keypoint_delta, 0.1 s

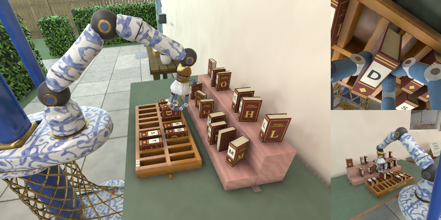R 21 456 720, -22 97 4, 14 8 -99, 18, tips 0 -27 146, 7 10 142, -8 9 142. Base. Camera 1430, -4 55 84, 100 7 0

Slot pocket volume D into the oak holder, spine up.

R501502501501501483497499512t500527486i503482496m496482496
